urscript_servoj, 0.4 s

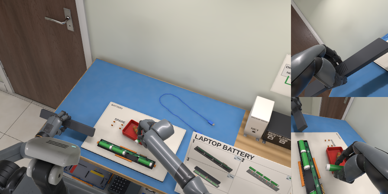R joints 42 45 -56 104 55 -52 27, 570 -25 98, -13 16 -98, 79 62 -1, 5, tips 15 31 124, 25 59 125, 6 45 64, -13 42 57. L joints -20 62 -19 100 -96 -25 153, 515 342 76, 71 -3 -71, -71 1 -71, 33, tips 17 -22 123, 26 -72 125, 6 -72 125, -14 -42 57. Torso joints 693. Base. Camera -197 -337 1409, 59 23 -78, 38 -92 2
servoj([0.7379, 0.7804, -0.9740, 1.8215, 0.9555, -0.9099, 0.4760]) # right
rq_move(243) # right
set_thumb([0.015, 0.031, 0.124]) # right
set_index([0.025, 0.059, 0.125]) # right
set_middle([0.006, 0.045, 0.064]) # right
set_ring([-0.013, 0.042, 0.057]) # right
servoj([-0.3408, 1.0774, -0.3354, 1.7526, -1.6717, -0.4308, 2.6718]) # left
rq_move(166) # left
set_thumb([0.017, -0.022, 0.123]) # left
set_index([0.026, -0.072, 0.125]) # left
set_middle([0.006, -0.072, 0.125]) # left
set_ring([-0.014, -0.042, 0.057]) # left
set_torso([0.693])
set_base([0.000, 0.000, 0.0000])

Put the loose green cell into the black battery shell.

servoj([0.9363, 0.6548, -0.9895, 1.5606, 1.5503, -1.0622, -0.3729]) # right
rq_move(255) # right
set_thumb([0.019, 0.043, 0.121]) # right
set_index([0.024, 0.049, 0.121]) # right
set_middle([0.006, 0.045, 0.063]) # right
set_ring([-0.013, 0.043, 0.057]) # right
servoj([-0.3408, 1.0782, -0.3354, 1.7523, -1.6723, -0.4306, 2.6738]) # left
rq_move(205) # left
set_thumb([0.022, -0.061, 0.108]) # left
set_index([0.024, -0.051, 0.119]) # left
set_middle([0.006, -0.052, 0.117]) # left
set_ring([-0.013, -0.042, 0.057]) # left
set_base([0.000, 0.000, 0.0001])
